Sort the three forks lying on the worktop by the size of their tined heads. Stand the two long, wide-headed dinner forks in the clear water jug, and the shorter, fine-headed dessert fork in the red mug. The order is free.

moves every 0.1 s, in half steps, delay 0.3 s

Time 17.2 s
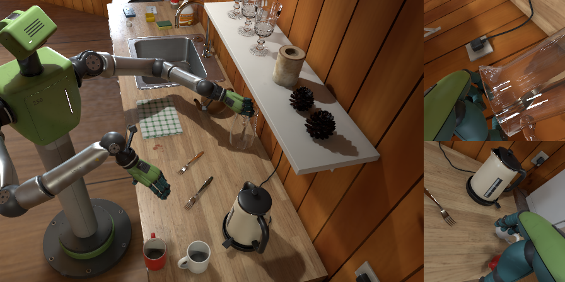C546 R470742419500600500597500475096t515488623i521606624m504606625r487607622l472604602e375723388 L567741533587529541457500590016t517475607i518431608m507457573r490460564l478460557e459744594

L500498500t499502500i499498500l501501501
L498492498
L493482497498500500500t500501500
L486474493497500503500
L479472488494500508500
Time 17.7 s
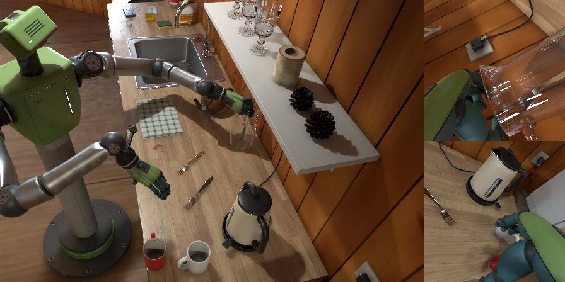C546 R470742419500600500597500475096t515488623i521606624m504606625r487607622l472604602e375723388 L567741533586529541457500590018t517476607i517430608m507457574r490460566l479461560e459744594

L469476480489500515500
L460486476486500522500
L451500466481500525500
L448514459478500530500
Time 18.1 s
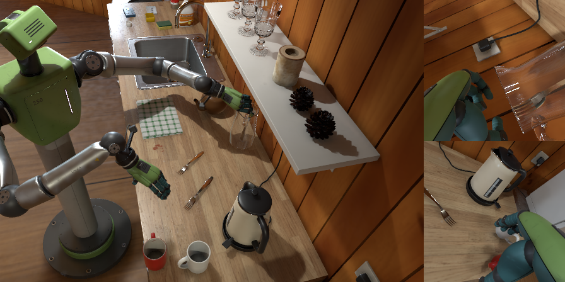C546 R470742419500600500597500475096t515488623i521606624m504606625r487607622l472604602e375723388 L563736530585534540457502590019t517476607i517430608m507457574r490460566l479461560e460742595

L451526456478498530500
L452532453478496530500
L454536449477496532500
L457540448478496530500
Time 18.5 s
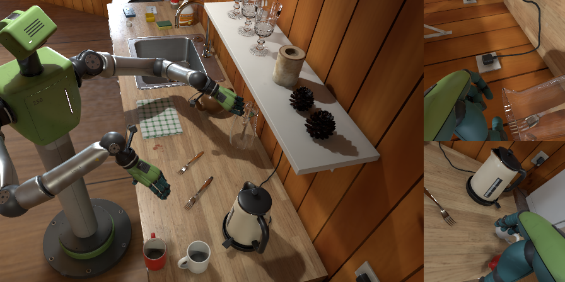C546 R470742419500600500597500475096t515488623i521606624m504606625r487607622l472604602e375723388 L552737522577555533456506590019t517476607i517430608m507457574r490460566l479461560e461742593

L459544446478494530500
L460548441478490530500
L462552439480488529500
L465552438480488529500
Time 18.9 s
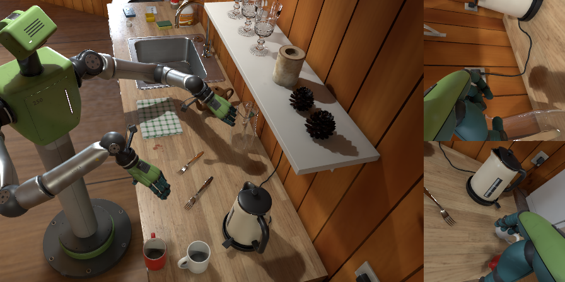C546 R470742419500600500597500475096t515488623i521606624m504606625r487607622l472604602e375723388 L542747511562575524452512587019t517476607i517430608m507457574r490460566l479461560e462747587

L469556435480486529500
L470560431482484529500
L471560429484484528500
L475560428484482528500
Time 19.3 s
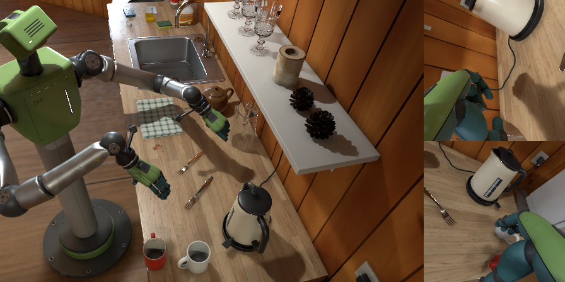C546 R470742419500600500597500475096t515488623i521606624m504606625r487607622l472604602e375723388 L534758497541590515441514580019t517476607i517430608m507457574r490460566l479461560e463754577

L479566427486478528500
L484568432489478525500
L489566441490480521500
L494558454491482516500
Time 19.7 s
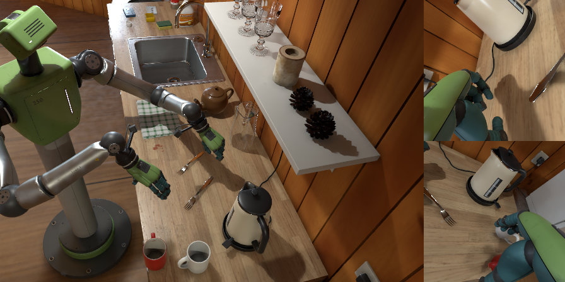C546 R470742419500600500597500475096t515488623i521606624m504606625r487607622l472604602e375723388 L527772481519598506429509569019t517476607i517430608m507457574r490460566l479461560e462762563

L495550468495484513500
L498540480496488509500
L500530490499494504500
L502520498
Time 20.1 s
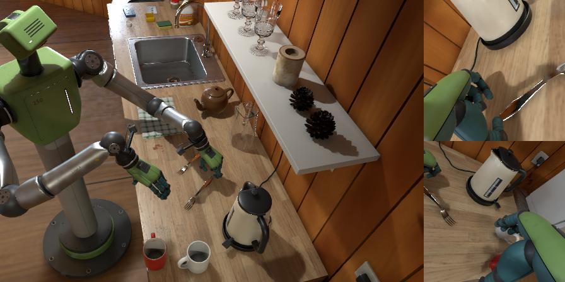C546 R470742419500600500597500475096t515488623i521606624m504606625r487607622l472604602e375723388 L525786468503600501418502558019t517476607i517430608m507457574r490460566l479461560e460768550

hold
L500502500
hold
hold
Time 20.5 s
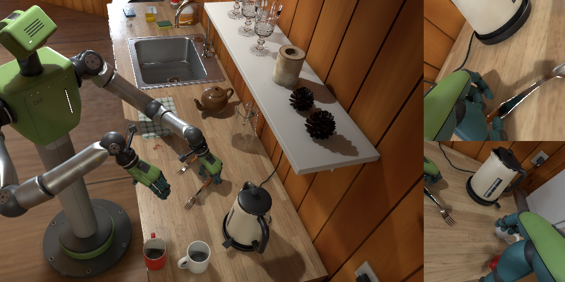C546 R470742419500600500597500475096t515488623i521606624m504606625r487607622l472604602e375723388 L525792467500600500416500554019t517476607i517430608m507457574r490460566l479461560e458770546

L500502500
L500504500498500500500
L502506502
L502506502
L502506500
L500508500
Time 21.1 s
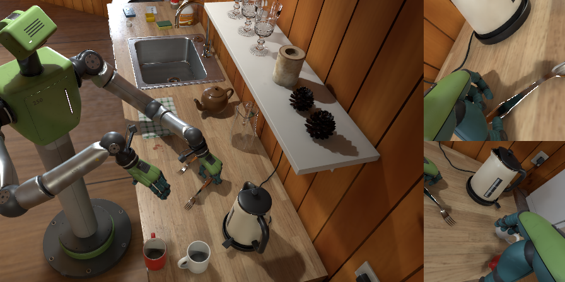C546 R470742419500600500597500475096t515488623i521606624m504606625r487607622l472604602e375723388 L525792466500600500416500554019t517476607i517430608m507457574r490460566l479461560e458770547

L500510500
L500510500
L500510500
L500510500
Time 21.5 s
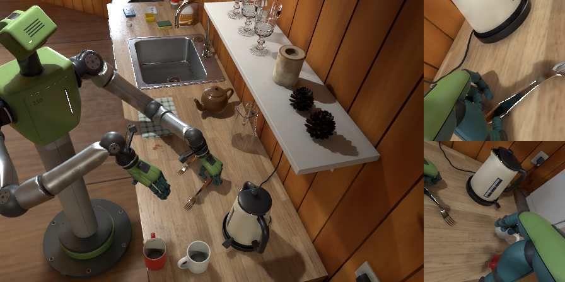C546 R470742419500600500597500475096t515488623i521606624m504606625r487607622l472604602e375723388 L525794467500600500416500554019t517476607i517430608m507457574r490460566l479461560e457770547

L500510500
L498512500
L498512500
L500500500
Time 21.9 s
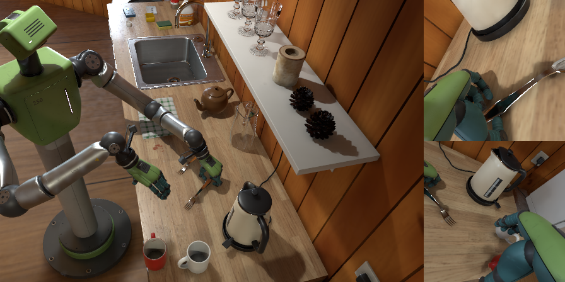C546 R470742419500600500597500475096t515488623i521606624m504606625r487607622l472604602e375723388 L525796467500600499416500554019t517476607i517430608m507457574r490460566l479461560e457771547

Lt500501500
L500500500
hold
hold
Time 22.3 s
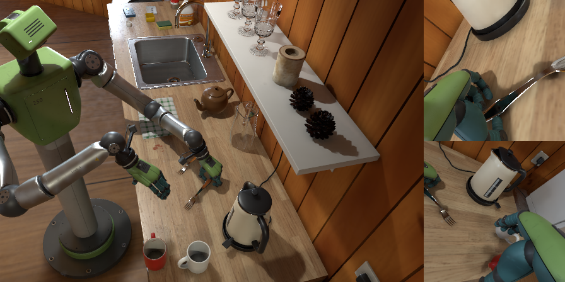C546 R470742419500600500597500475096t515488623i521606624m504606625r487607622l472604602e375723388 L525796467500600499416500554018t517476607i517430607m507457574r490460566l479461560e457771547

hold
Lt501495500i501505500
hold
Li500505500
Lt500498500i500505500
Li501505500
Lt500498500i501505500
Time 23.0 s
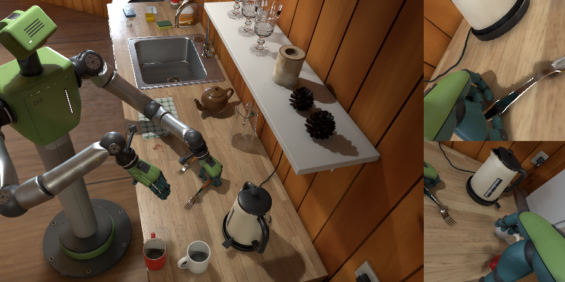C546 R470742419500600500597500475096t515488623i521606624m504606625r487607622l472604602e375723388 L525796467500600499416500554014t518474607i518433608m507457574r490460566l479461560e457771547

Lt500497500i501505500
Lt500498500i499500500
Lt500498499i500502499r500500499l500500499
L500502500t500497498i500503498m500500497r500500497l500500498
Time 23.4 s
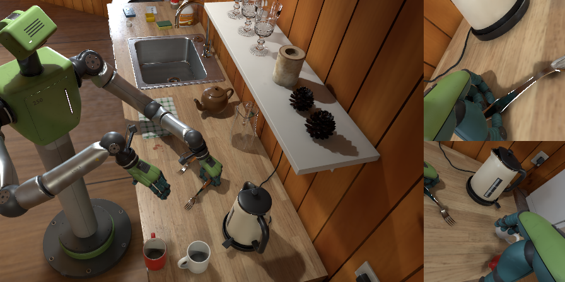C546 R470742419500600500597500475096t515488623i521606624m504606625r487607622l472604602e375723388 L525796467500600500416500554009t518472607i518439608m507457574r490460566l479461560e457771547

L500504500t500496498i501505498l500500497
Li501505498m500500497r500500497
Lm500500497r500500497l500499498
Lr500499498
Lm500500498r500499498l500499498
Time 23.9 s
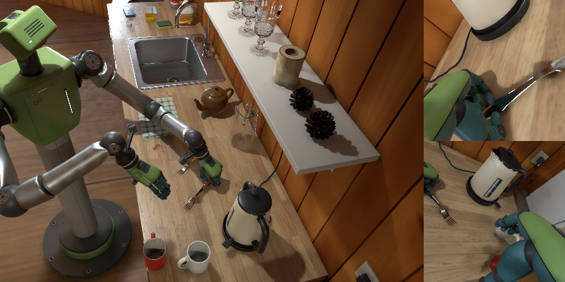C546 R470742419500600500597500475096t515488623i521606624m504606625r487607622l472604602e375723388 L525796467500600499416500554006t517469606i518439608m507456571r490460563l479461557e457771547

hold
hold
L498498500
L498492500
L500484500
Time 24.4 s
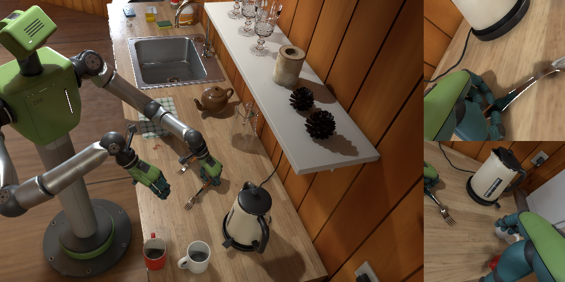C546 R470742419500600500597500475096t515488623i521606624m504606625r487607622l472604602e375723388 L525796467500600499416500554005t518468606i518439608m507456568r490459561l479460555e457771547

L500476500
L500468500503500497500
L500460502507502494500
L499448504510506491500
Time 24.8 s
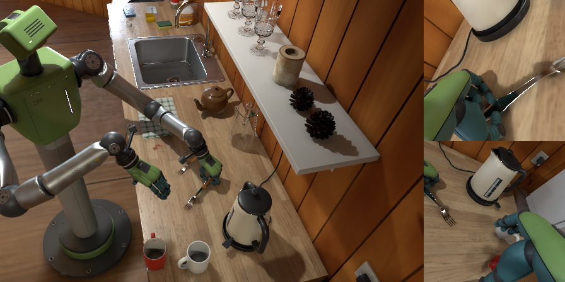C546 R470742419500600500597500475096t515488623i521606624m504606625r487607622l472604602e375723388 L525794467500600500416500554005t518468606i518440608m507456568r490459560l479460555e457771547

L497438507513508487500
L498426509517510484500
L499418513521510483500
L500408516522510481500
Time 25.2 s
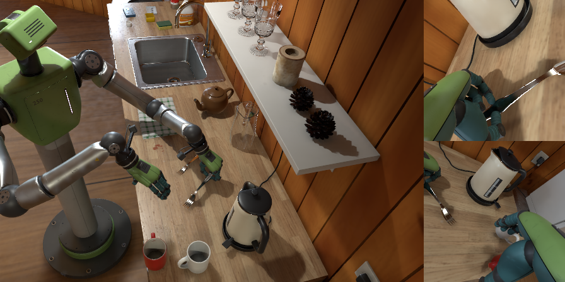C546 R470742419500600500597500475096t515488623i521606624m504606625r487607622l472604602e375723388 L525786467504600504417501556005t518468606i518440608m507456568r490459560l479460555e460768546

L500406518522512479500
L501406522523512476500
L501404524525510476500
L502406528524508478500
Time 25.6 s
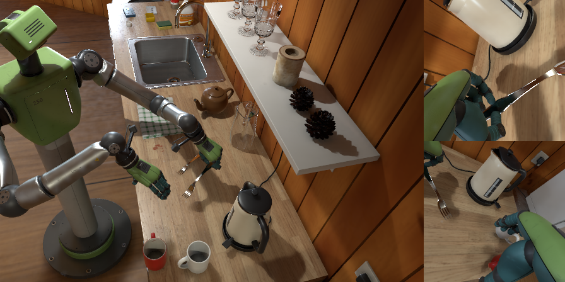C546 R470742419500600500597500475096t515488623i521606624m504606625r487607622l472604602e375723388 L525768471518597518422503562005t518468606i518440608m507456568r490459560l479460555e465760546

L505408530524508478500
L508408533523508476500
L510410535523508476500
L513412538523508476500
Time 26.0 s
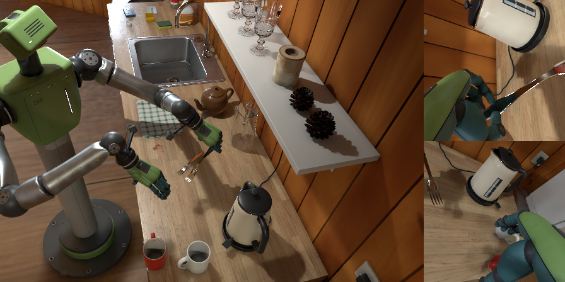C546 R470742419500600500597500475096t515488623i521606624m504606625r487607622l472604602e375723388 L526747477536587533428504569005t518468606i518440608m507456568r490459560l479460555e470750546

L515414540523508474500
L518418543523508474500
L521420547523506474500e510454537
L528420553523506474500
